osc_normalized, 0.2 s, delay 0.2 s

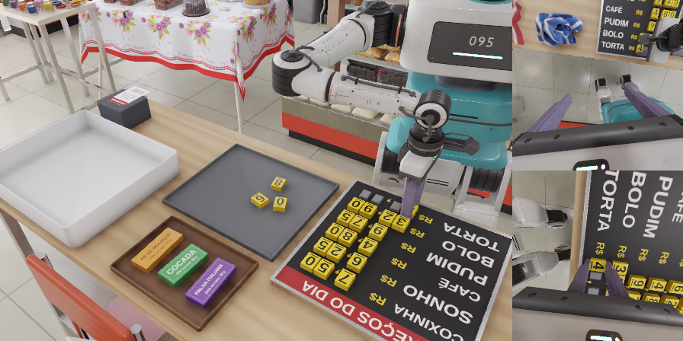R 370 -74 881, -1 0 -100, 96 -27 -1, 35. L 267 158 1159, 0 0 -100, 0 -100 0, 128. Base. Camera 1171 -112 1573, -73 -31 -61, -36 93 -5

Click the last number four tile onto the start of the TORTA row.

[0.000, 0.000, 0.000, 0.000, 0.000, 0.000, 0.21, 0.000, 0.000, 0.000, 0.000, 0.000, 0.000, -1.00, 0.000, 0.000, 0.000]
